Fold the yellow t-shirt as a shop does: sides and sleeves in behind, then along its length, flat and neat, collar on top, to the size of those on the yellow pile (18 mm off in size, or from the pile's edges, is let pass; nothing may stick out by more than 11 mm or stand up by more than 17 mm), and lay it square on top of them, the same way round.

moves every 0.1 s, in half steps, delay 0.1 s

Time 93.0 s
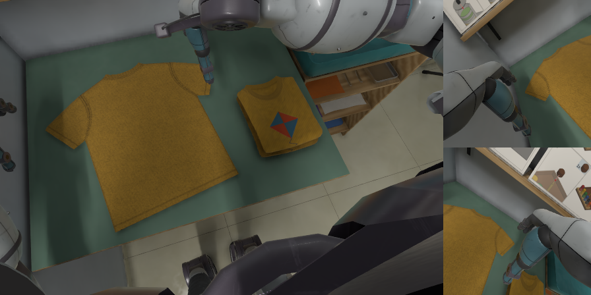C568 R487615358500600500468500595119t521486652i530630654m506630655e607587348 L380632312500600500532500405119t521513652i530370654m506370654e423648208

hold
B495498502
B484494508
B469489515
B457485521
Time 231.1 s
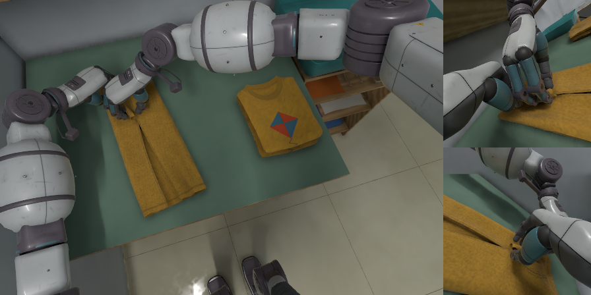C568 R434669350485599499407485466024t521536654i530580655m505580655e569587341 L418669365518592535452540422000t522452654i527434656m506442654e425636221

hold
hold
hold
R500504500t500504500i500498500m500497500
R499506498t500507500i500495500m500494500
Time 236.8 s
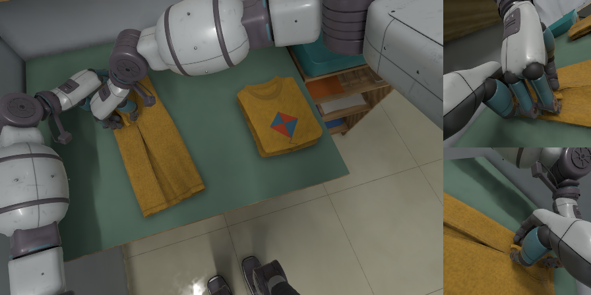C568 R429670344505599512407509465027t521534653i530581655m506582654e555575344 L414669362518592535452540422026t521466653i530419654m506419654e423636219

R500498500
R500494500 L500496500
R502484499501502502500 L498494501e505502502
R504474498500504504500 L498490501499500503500
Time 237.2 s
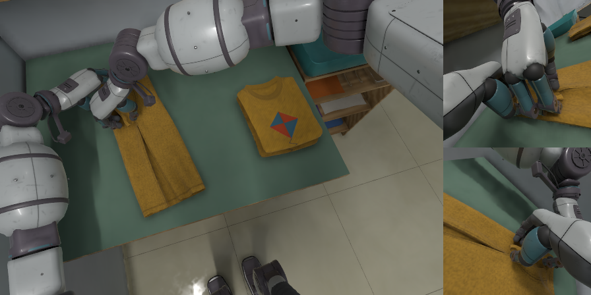C568 R429669344505599513407509465026t521535653i530581655m506582654e556574345 L414668362518592535452539422026t521466653i530419654m506419654e423636219

R504472495499504507500 L499488498497500504500
R507472492499504507500 L499486498497500504500
R511476492 L499486498497500504500
R514480488498500501500 L499484498497500504500
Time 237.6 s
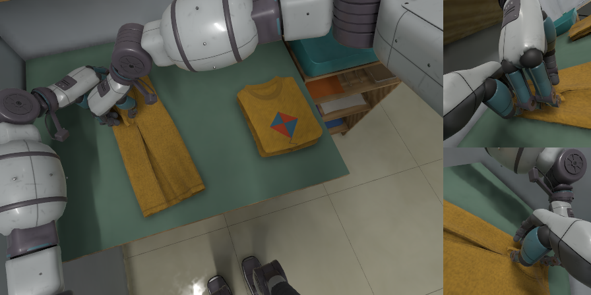C568 R430664343501599513405505468026t521535653i530581655m506582654e560572346 L414666362516593534451538421026t521466653i530419654m506419654e423635219

R522482482498498501500 L499486498496500505500
R531480477499498503500 L501488497496500505500
R537480471499498503500e541486510 L502488499496500505500
R545482465497498504500e545486508 L504488498496502505500
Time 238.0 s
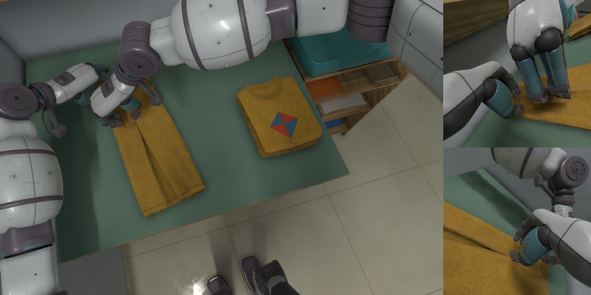C568 R436658338499599512406503467026t521535653i530581655m506582654e568569348 L413662362513594531450533420026t521466653i530419654m506419654e420634219

R550484458 L504490498496502505500
R552486454498498501500 L504490498496502505500
R553490451496498502500 L507494496496502505500
R551492450496498502500 L507492496497502506500
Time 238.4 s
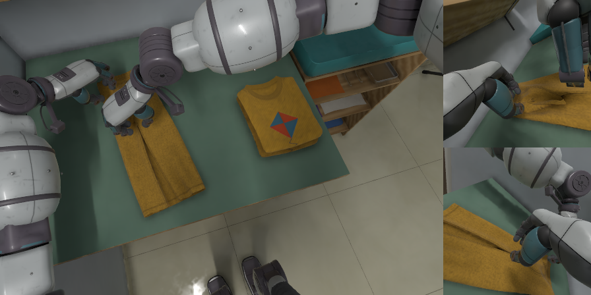C568 R445655330498599512406502466026t521535653i530581655m506582654e577568349 L414661361510595529448529420026t521466653i530419654m506419654e419633220

R547492452496498502500 L510490497497502506500
R540496452 L510490497496502505500
R535502452e529506496 L512494496496502505500
R532506454497500499500e523506497 L512494496496502505500
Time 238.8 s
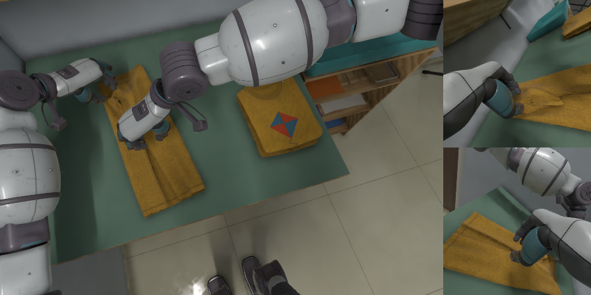C568 R456654318496599510406499465026t521535653i530581655m506582654e589570347 L416659360506597525445524420026t521466653i530419654m506419654e418632220

R528506455 L512494496496502505500
R527510454 L512494496496502505500
R527512456497500499500 L514496497497502506500
R525514457 L514498497496502505500
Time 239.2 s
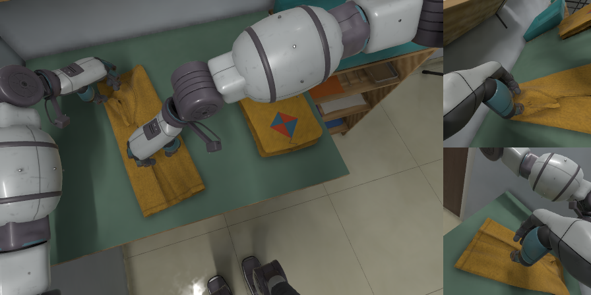C568 R462655309496600509406499465026t521535653i530581655m506582654e593573346 L418657359503597523443520420026t521466653i530419654m506419654e417632221

R521514459 L514498497496502505500
R519516463499500498500 L513496495496502505500
R516514466497500499500 L513498495
R514514467 L512500498497500504500
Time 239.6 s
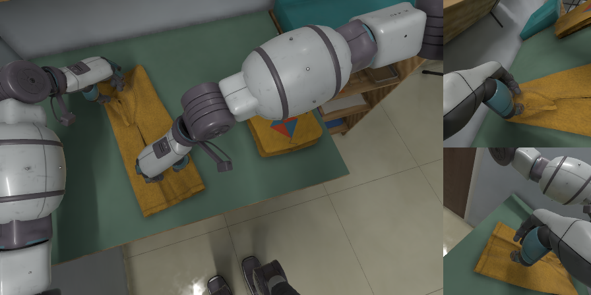C568 R467659299496600508406499465026t521535653i530581655m506582654e597579343 L422657358499598519441515420026t521466653i530419654m506419654e417632221

R513514473499500498500 L512502498497500504500
R510510481 L510498497
R503506489 L504500498498502501500
hold
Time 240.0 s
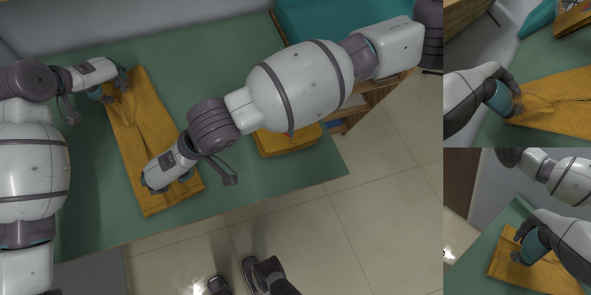C568 R469661294497600507406500465026t521535653i530581655m506582654e598582341 L424657358497598518441513420026t521466653i530419654m506419654e417632221

L500500500
hold
L500500500
R496500497 L495500498 B500498499
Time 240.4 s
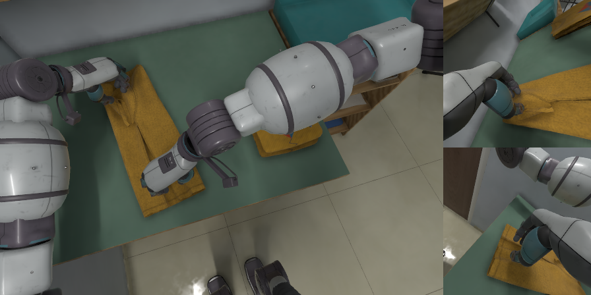C568 R469661294497600507406500465026t521535653i530581655m506582654e597582342 L424657358497598518441512421026t521466653i530419654m506419654e417632221

R491500496500498500500e487494505 L488500495 B500496498
R487500493 L484500491500498500500 B500494498
R482498492 L480500488 B500492497
R479500486500498500500 L476502485500498500500 B500490496
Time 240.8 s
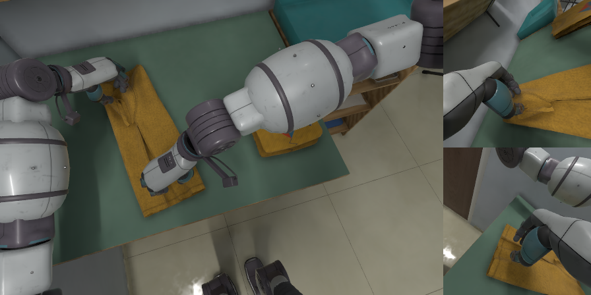C568 R469661293497600507406500465026t521535653i530581655m506582654e597582343 L423657357497598518441513420026t521466653i530419654m506419654e418631221

R475500486 L469500485 B500488495
R469500485500498500500 L466498482500498500500 B500487495
R468500483 L463500481 B500486494
R466500484500498500500 L462500480500498500500 B500485494
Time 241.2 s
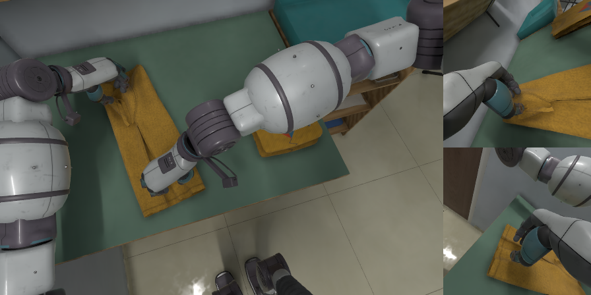C568 R469661294497600507406500465026t521535653i530581655m506582654e597583344 L424657358497598518441513421026t521466653i530419654m506419654e420631221

R466500484500496500500 L461500478500496500500 B500484494
R466498482 L461500478e491498480 B500484494
R467498481501498502500 L462502480500498500500 B500485494
R468500483 L465500480 B500486494
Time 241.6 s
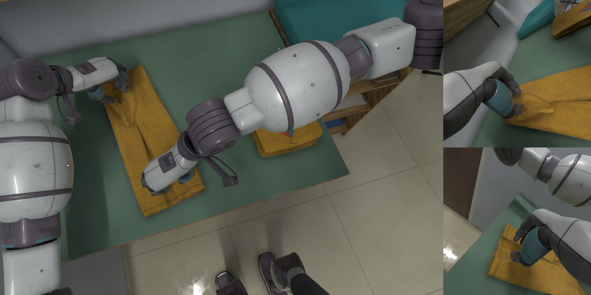C568 R470661294497600507406500465026t521535653i530581655m506582654e597586345 L424657358497598518441513421026t521466653i530419654m506419654e424629222

R472502486500498500500 L466500482500498500500 B500487495
R475500486e469500501 L468500483500498500500 B500489495
R477500487500498500500 L475500486 B500490496
R481500490 L480500488500498500500 B500492497
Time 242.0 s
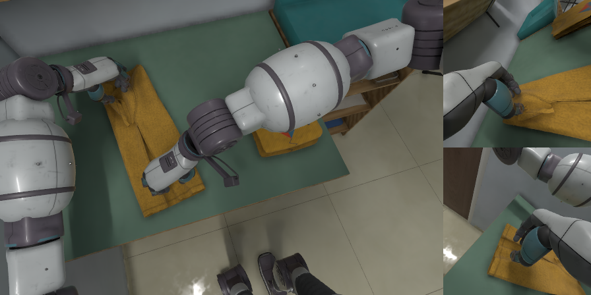C568 R470661294497600507406500465026t521535653i530581655m506582654e597587346 L424657358497598518440513421026t521466653i530419654m506419654e426628222

R488500495 L485502492 B500494498
R494500497 L491502496
R496500497 L496500497 B500499499
hold
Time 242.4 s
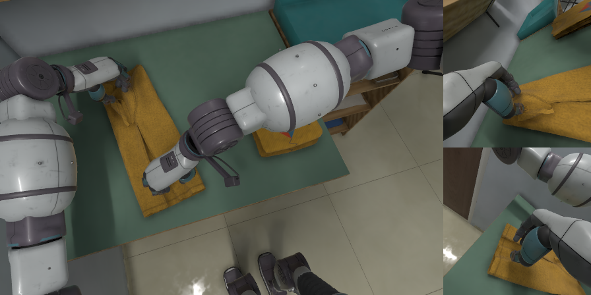C568 R470661294497600507406500465026t521535653i530581655m506582654e597587347 L424657358497598518441513421026t521466653i530419654m506419654e427628222

hold
hold
hold
R501500497498500501500 L499502498498502501500
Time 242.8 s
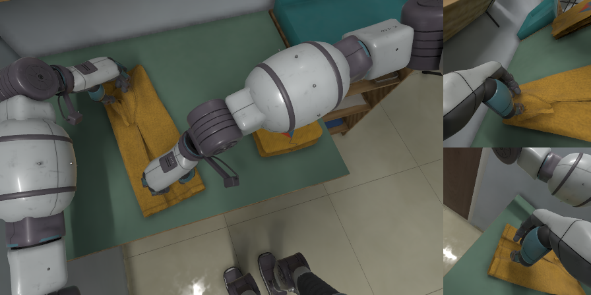C568 R470661294497600507406500465026t521535653i530581655m506582654e597587346 L424657358497598518441513421026t521466653i530419654m506419654e427628222

R499500494497500504500 L498504496496504500500
R497502490496500505500 L500506496495506498500
R496504488494502506500 L501508497495506498500
R498506488492502506500 L500512496493508499500
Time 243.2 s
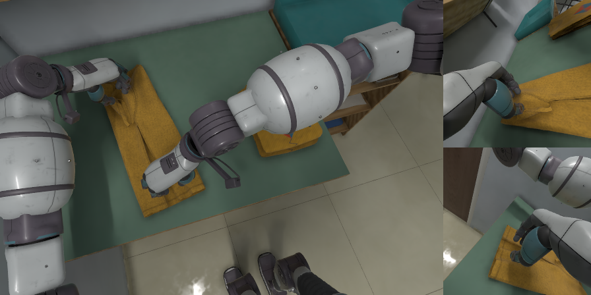C568 R469661292495600504406496466026t521535653i530581655m506582654e598588346 L424658357498599515438511422026t521466653i530419654m506419654e426627223

R499510489492500506500 L500516496491510500500
R499512489491500509500 L498518496491510500500
R499514489491502509500 L498522496488510499500
R500516491491502509500 L501524497488510499500
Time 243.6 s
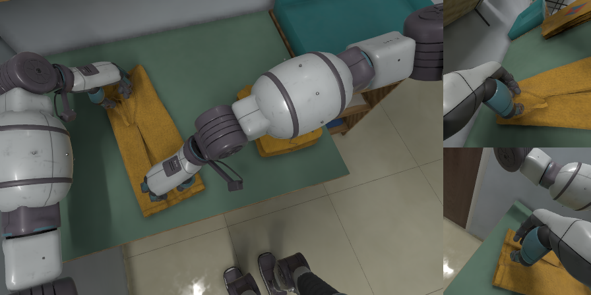C568 R469664289488599497406488467026t521535653i530581655m506582654e602593343 L424662356499600508432505427026t521466653i530419654m506419654e425625227

R500516496491502509500 L500524500491510500500
R501520497491500509500 L500526500491510500500
R500518500493500508500 L500526500491508500500
R500520500 L499524503
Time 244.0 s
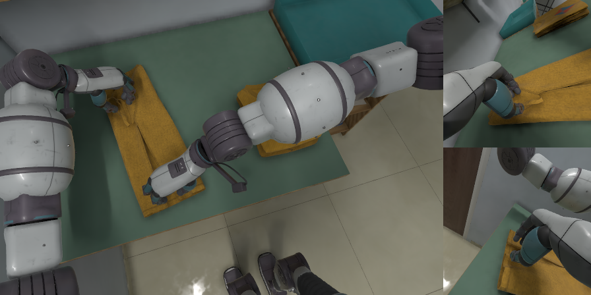C568 R468667288482598492407481468026t521535653i530581655m506582654e605596341 L424667355500600502427501431026t521466653i530419654m506419654e424624231

R501522497498500501500 L500526500497502499500
R499518498 L499522498
R498514501 L500516500
R500508500
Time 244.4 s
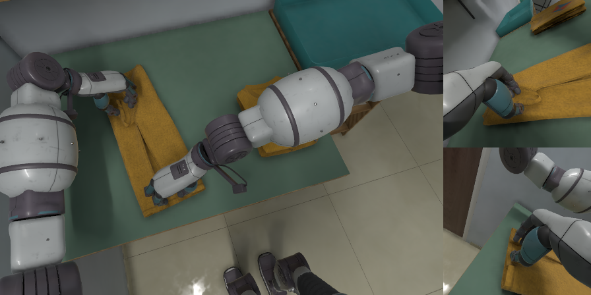C568 R468672288481598491407479469026t521535653i530581655m506582654e606598340 L424672355500600500426500433026t521466653i530419654m506419654e425624233

L500504500
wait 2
Li500499501
Rt500500501
Lt500499500i500501500m500501500
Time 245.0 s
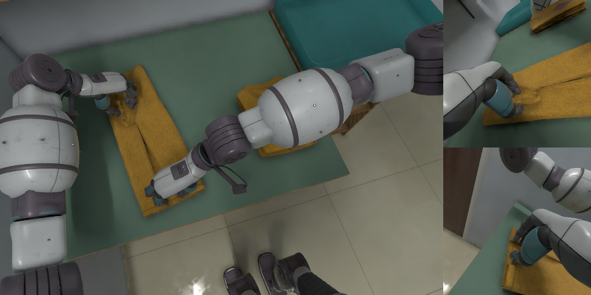C568 R468672288481598491407479469026t521535653i530581655m506582654e606598340 L424673355500600500426500432026t521466653i530419655m506419654e426624233

R500502500 L500502500503500496500t500496500i500505500m500504500
R500504500 L499502498506500494500i500506500
R500506500 L499504498t500496500i500505500m500504500
Lt500496500i500506499m500504500
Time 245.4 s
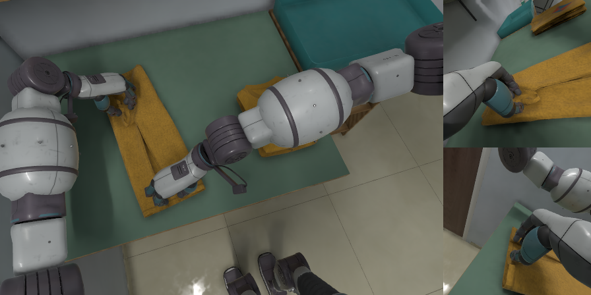C568 R468672288481598491407479469025t521535654i530581655m506582654e606598340 L424673355502600503426504433018t521462653i530424655m506423654e426625231

Lt500496500i500506500m500504500
Rt501499500 Lt500496500i500505500m500504500
Rt501498500 Lt500496500i500505500m500505500
Lt500495500i500506500m500505500
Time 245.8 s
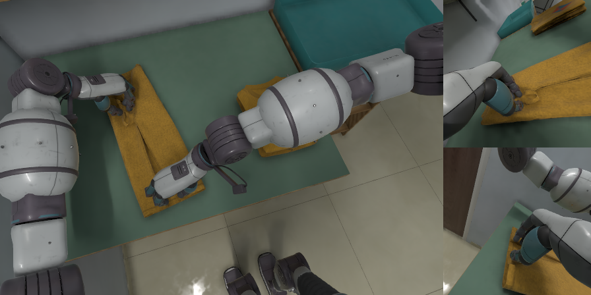C568 R468672288482598491407480469025t521536653i530581655m506582654e606598340 L424673355502600503426503433009t521458653i530430655m506427654e426625231

Lt500495500i500506500m500505500
Rt500498500 Lt500495500i500507499m500505500
Lt500494500i500507499m500505500
Lt500493500m500505500
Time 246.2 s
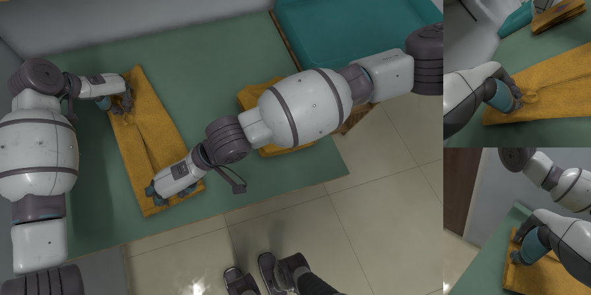C568 R468672288482598491407480469026t521535653i530581655m506582654e606598340 L424673355502600503426503433001t522455654i530435655m506433655e426625231

Lt500497499m500506500
Lt500494498m500502499
Lt501483495i499512496m500505497
Rt501498500 Lt502473491i499517493m500507496
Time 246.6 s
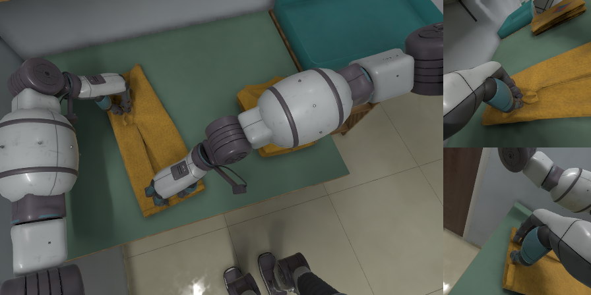C568 R468672288482598491407480469026t521535653i530581655m506582654e606598340 L424673355502600503426503433000t521455654i530436655m506436655e426625231

Lt503468488i499521491m501509495
Lm501508496
Rt500497501 Li499522491
Rt500501500i500498500m500499500
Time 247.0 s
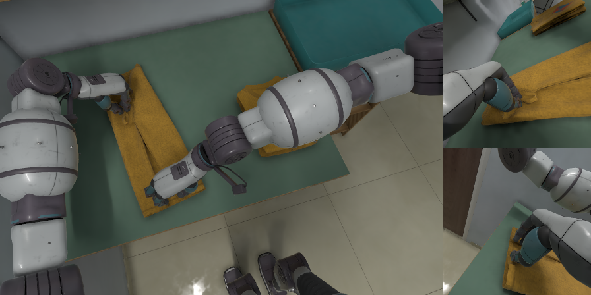C568 R468672288481598491407480469026t521535653i530581655m506582654e606598340 L424673355502600502426503433000t519453654i526435655m506438654e426625231

Rt501505499i500496499m500498499
Rt501506499i500496499
Rt500504500
hold
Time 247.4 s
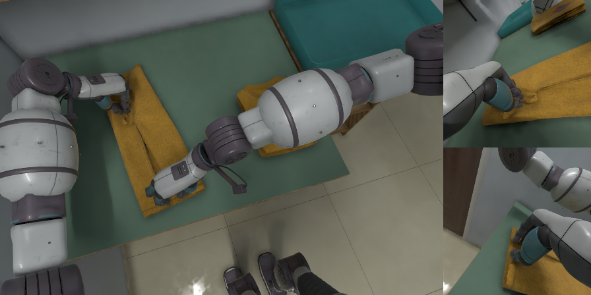C568 R468673288482598491407480469019t522539652i530578654m506580653e606598340 L424673355502600503426503433000t520453654i531438655m506438654e426625231

Rt500499500 L500498500
Rt500499500i500501500 L503492501501500502500
Ri500501501m500499501 L505486502
Rt500498501m500500501 L507482501502500504500
